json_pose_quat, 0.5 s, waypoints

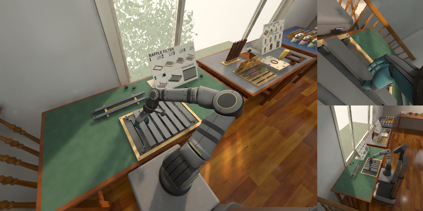R 364 16 48, 0 0 -100, 0 100 0, 30, tips 14 17 104, 18 59 105, 4 60 105. Base. Camera 6 119 652, 56 -33 -76, -51 -86 0
{"arm": {"position": [0.364, 0.016, 0.048], "rotation": [0.001, 0.000, -1.000, 0.001], "gripper": 0.030, "thumb": [0.014, 0.017, 0.104], "index": [0.018, 0.059, 0.105], "middle": [0.004, 0.060, 0.105]}, "base": [0.000, 0.000, 0.000]}

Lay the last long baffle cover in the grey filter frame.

{"arm": {"position": [0.365, 0.017, 0.037], "rotation": [0.001, 0.019, -1.000, 0.001], "gripper": 0.015, "thumb": [0.015, 0.027, 0.102], "index": [0.018, 0.053, 0.104], "middle": [0.004, 0.056, 0.104]}}
